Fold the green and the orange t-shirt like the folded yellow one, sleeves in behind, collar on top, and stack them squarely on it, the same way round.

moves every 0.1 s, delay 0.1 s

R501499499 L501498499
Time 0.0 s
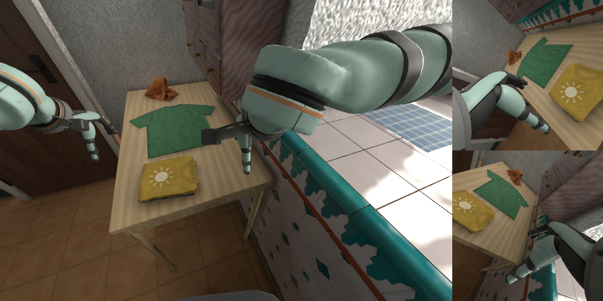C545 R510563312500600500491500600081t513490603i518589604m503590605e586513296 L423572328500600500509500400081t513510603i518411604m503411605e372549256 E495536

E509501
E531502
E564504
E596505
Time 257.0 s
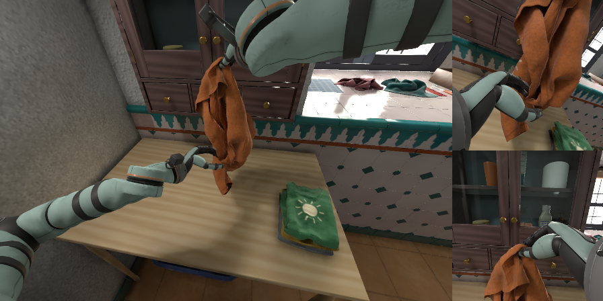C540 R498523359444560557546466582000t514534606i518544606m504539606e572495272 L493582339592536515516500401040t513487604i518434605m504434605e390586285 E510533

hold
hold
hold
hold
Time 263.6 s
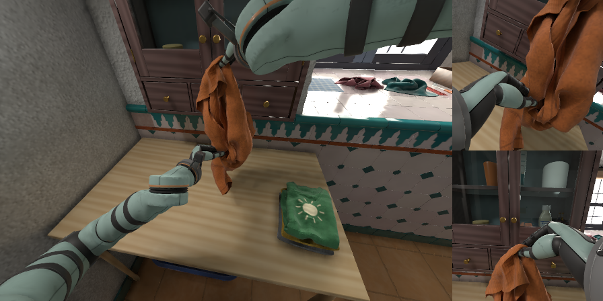C540 R498522359444561557546466582000t514534606i518544606m504539606e571494271 L494580345581534547550500414000t513466606i518455606m504462606e411606286 E510533

R503499496499498500500 L483489504500504503500
R503499496499498500500 L482488504500505503500
R504499495500497500500 L481486505501506504500
R504500495500497500500 L480485505501506504500
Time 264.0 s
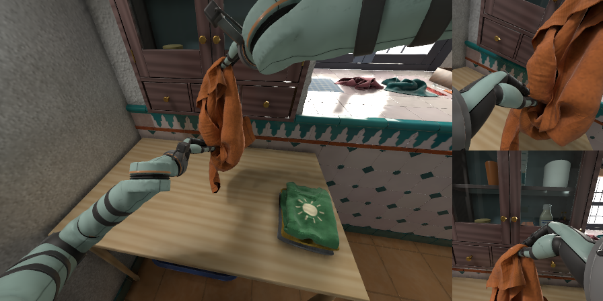C540 R500523358442561554543467584000t514534606i518544606m504539606e574494271 L486576347583538541544502410000t514466606i518455606m504462606e404603285 E510533

R505500495499497500500 L479483505500506505500
R505500494499497499500 L479482505500506505500
R505500494499497499500 L479481505501507505500
R505500494499497500500 L479480505501508505500
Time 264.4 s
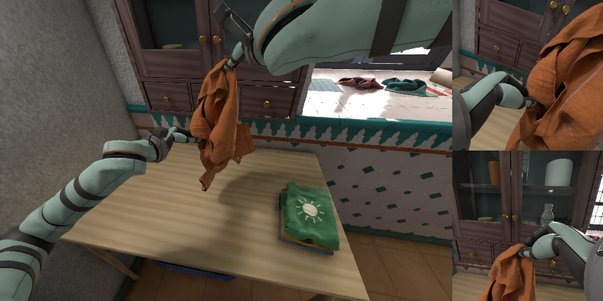C540 R501523356440562551539467586000t514534606i518544606m504539606e577494270 L477570349583544533534505406000t514466606i518455606m504462606e393592284 E510533

R505501494499496500500 L479479505500508505500
R506501494499496500500 L479478505500507505500
R507501494499496500500 L480477504501507505500
R506501494499496500500 L482476504501507505500
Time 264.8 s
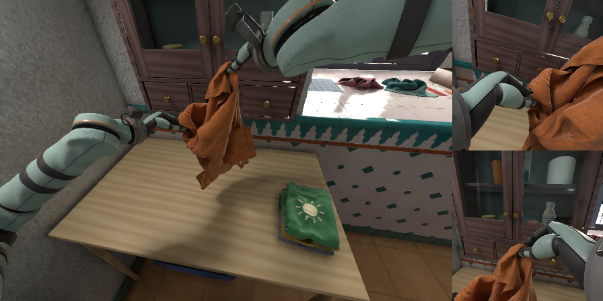C540 R503524354438563547534468588000t514534606i518544606m504539606e581495269 L468562352583550525524507403000t514466606i518455606m504462606e383578281 E510533

R506501494499497499500 L482476504502507505500
R505502494498497499500 L482475503504507505500
R506502494498496499500 L483475503504507505500
R506502494499496499500 L484475503504506505500
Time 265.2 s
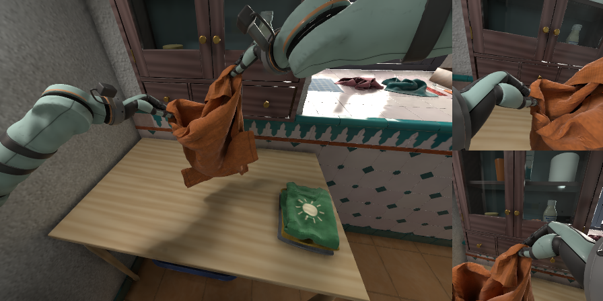C540 R505526352436565541529470591000t514534606i518544606m504539606e585496268 L459551354581556517511513402000t514466606i518455606m504462606e379568279 E510533

R506502494499497500500 L485474503504506505500
R506503494498497500500 L486474503504506505500
R506503494498497499500 L487474502503506504500
R506503494499497499500 L488474502503506504500
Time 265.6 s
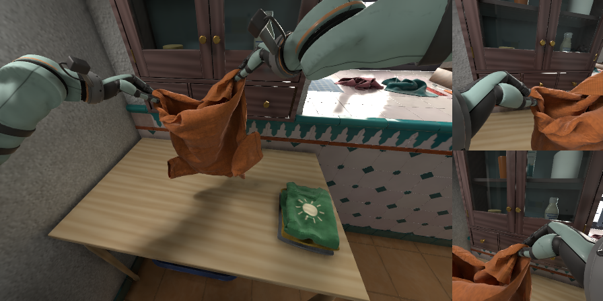C540 R507528350435566537524472593000t514534606i518544606m504539606e588496266 L452541356578561512501519402000t514466606i518455606m504462606e378562280 E510533

R505503494499497499500 L489474501504506504500
R505503494499497500500 L490475501504505504500
R505502495499497500500 L491477501503504504500
R505502495499497499500 L493478501502504503500
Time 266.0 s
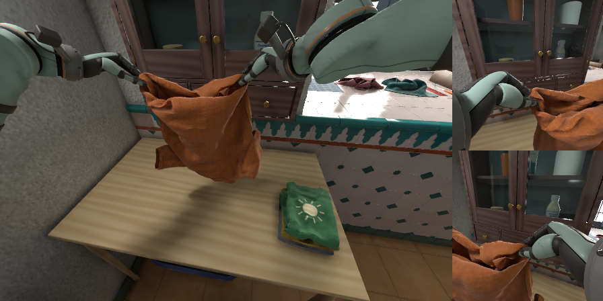C540 R509530348434567533520473594000t514534606i518544606m504539606e591497265 L447532357576564509492523403000t514466606i518455606m504462606e379556282 E510533

R505502495499498499500 L494479500502504503500
R504502496499498500500 L494481500503504503500
L497488499
hold
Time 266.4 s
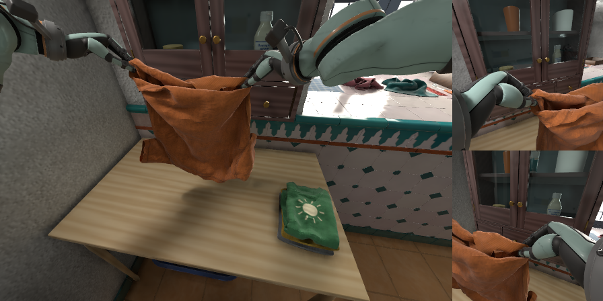C540 R510531346433568530516474595000t514534605i518544606m504539606e593498264 L443523357573568507484526405000t514466606i518455606m504462606e381551286 E510533

R501498498
hold
hold
hold
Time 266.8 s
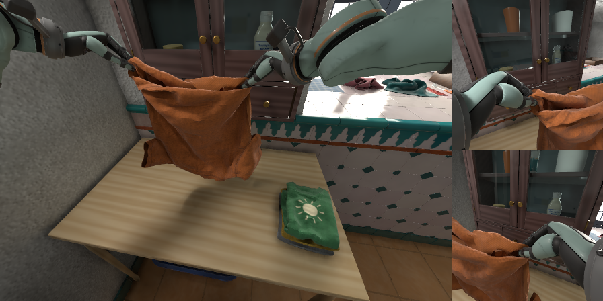C540 R510531346433568529516474595000t514534605i518544606m504539606e593498264 L443522357573568507485526405000t514466606i518455606m504462606e382551286 E510533

hold
R502499498
hold
hold
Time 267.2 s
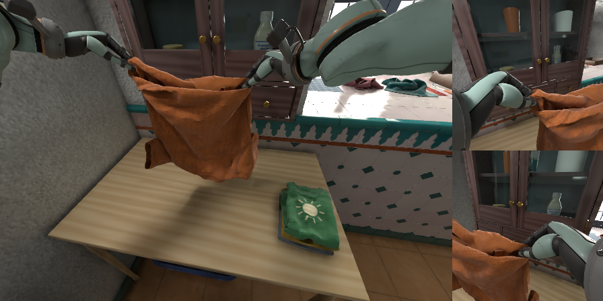C540 R511531346433568529516474595000t514534605i518544606m504539606e593498264 L443523357573568507485526405000t514466606i518455606m504462606e382551286 E510533

hold
hold
hold
hold
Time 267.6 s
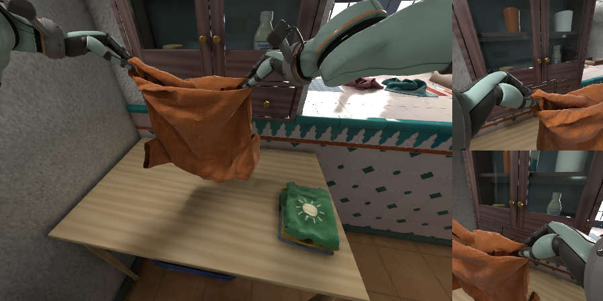C540 R511531346433568529516474595000t514534605i518544606m504539606e593498264 L443523357573568507485526405000t514466606i518455606m504462606e382551286 E510533

hold
hold
hold
hold
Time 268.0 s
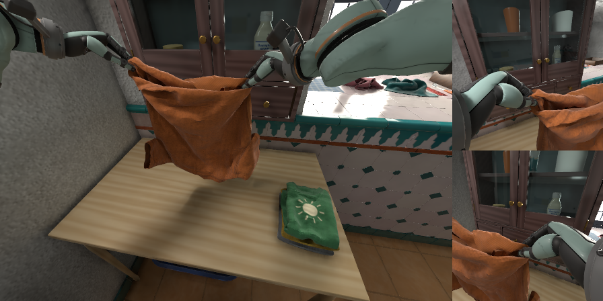C540 R511531346433568529516474595000t514534605i518544606m504539606e593498264 L443523357573568507485526405000t514466606i518455606m504462606e382551286 E510533

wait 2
R501507499500500501500 L505496498
R500515499499499503500 L508494497500500501500
R499520499498499504500e504513511 L510492497
R498523499498499504500e503516513 L511491497500500501500
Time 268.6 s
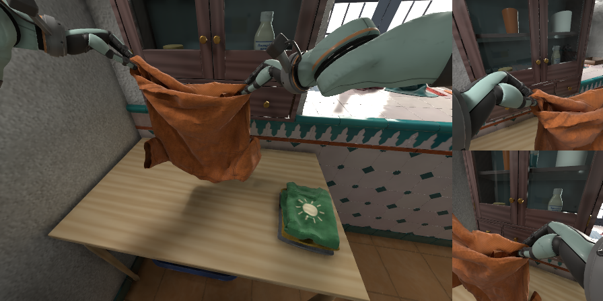C540 R510535346432567529516475596000t514534605i518544606m504539606e595500266 L445522357573568507485526405000t514466606i518455606m504462606e382550287 E510533

R496525499498499505500e504520515 L512491496
R494526500497499505500e503523517 L513491496500500501500
R493525500497499505500e502525518 L513489496501500501500
R492526500498499505500e502527518 L513489496501500501500
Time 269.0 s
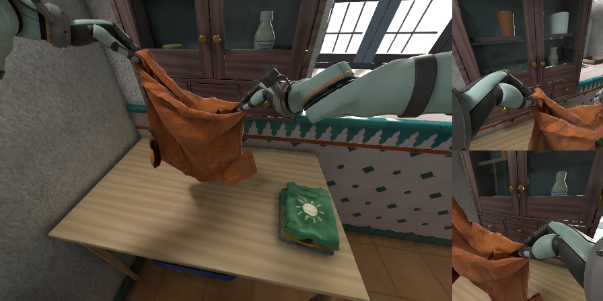C540 R507547347427563525516481597000t514534605i518544606m504539606e596508272 L450518356572569507484526405000t514466606i518455606m504462606e384547288 E510533

R491525500498499506500 L513490496
R490524501498499506500 L513490496500500501500
R487523501498499506500e498537519 L513490496
R485522502498499506500 L513490496
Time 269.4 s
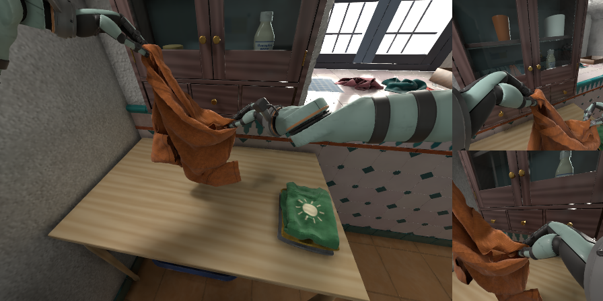C540 R502559348421558522516485598000t514534605i518544606m504539606e597520279 L455514355571570507484526405000t514466606i518455606m504462606e387544291 E510533

R485520502498499505500e496540516 L512491497501500501500
R484517501498500505500e493540515 L511491496
R485515501498500505500e492535512 L510491496
R487512500499500504500e491525509 L508492497500499501500
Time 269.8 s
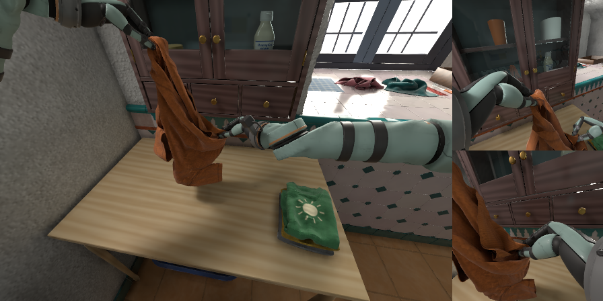C540 R495567349417552519516490598000t514534605i518544606m504539606e595537286 L460511354570571508484526405000t514466606i518455606m504462606e389541293 E510533

R493506499e494514505 L505495498
Re497505502 Lm501511493
hold
hold
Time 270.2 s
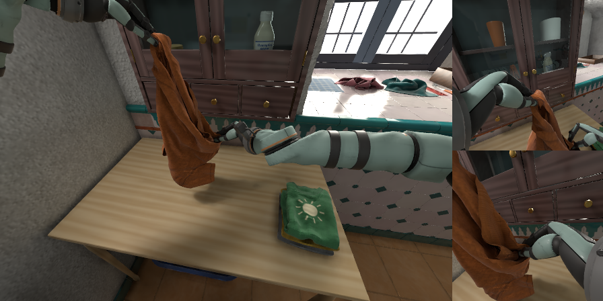C540 R492570349416550519517491598000t514534605i518544606m504539606e593543288 L462510354569572508484526405000t514466606i518455606m504462605e391540294 E510533

hold
hold
hold
hold
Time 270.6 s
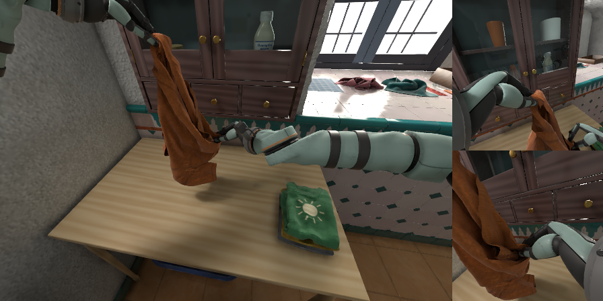C540 R492570349416550519517491598000t514534605i518544606m504539606e593543288 L462510354569572508484526405000t514466606i518455606m503462605e391540294 E510533

hold
hold
hold
Rt503532484i497480490m501491494
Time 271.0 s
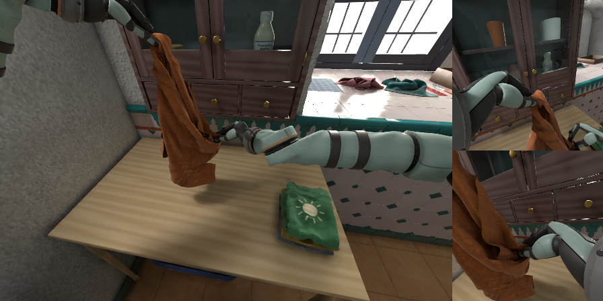C540 R492570349416550519517491598000t514534605i518544606m504539606e593543288 L462510354569572508484526405000t514466606i518455606m503462605e391540295 E510533

Rt501513494i499495497m500504499
Rt499487499i499516501m500524502
Rt499479500i499522499m500525501
Rt499472499i499524498m501521499
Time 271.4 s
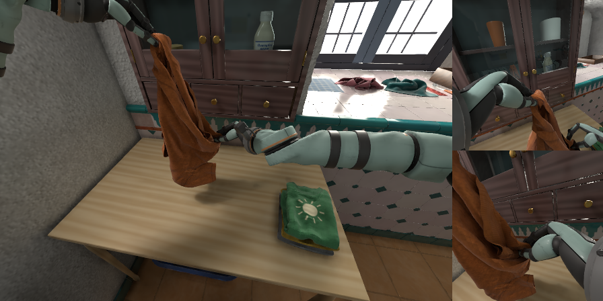C540 R492570349416550519517491598006t513532604i518551606m503552607e593543288 L462510354569572508484526405000t514466606i518455606m503462605e391540294 E510533

Rt500482500i500514499m500512498
Ri500505499
Rt500498500m500502500
Ri500499500
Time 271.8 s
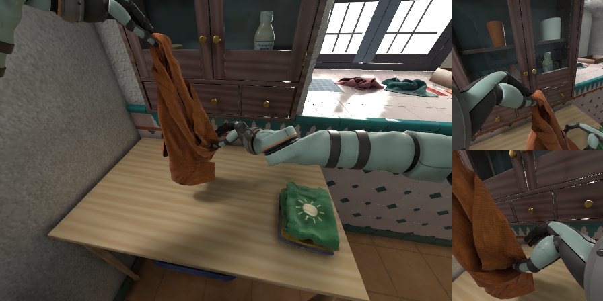C540 R492570349416550519517491598046t513510605i518569605m503568605e593543288 L462510354569572508484526405000t514466606i518455606m503462605e391540295 E510533

hold
hold
hold
hold
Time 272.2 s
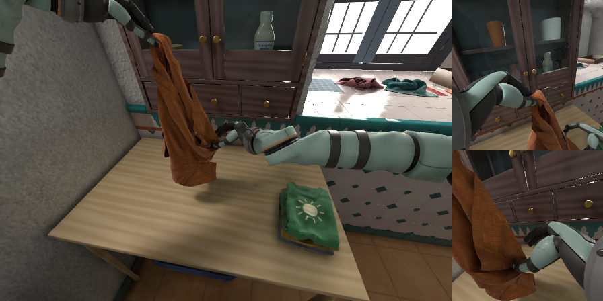C540 R492570349416550519517491598045t513510605i518568605m503568605e593543288 L462510354569572508484526405000t514466606i518455606m503462605e391540294 E510533

hold
hold
hold
hold
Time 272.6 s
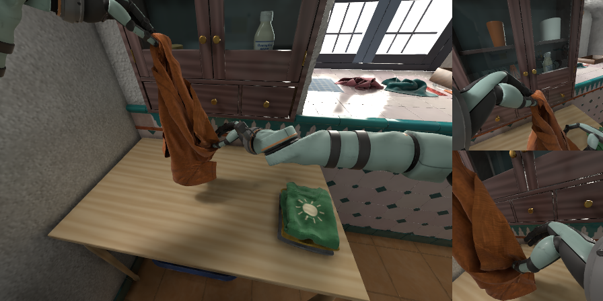C540 R492570349416550519517491598045t513510605i518568605m503568605e593543288 L462510354569572508484526405000t514466606i518455606m503462605e391540294 E510533

hold
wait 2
R508499496
R515499492500499501500
R519498489500499502500e519509490
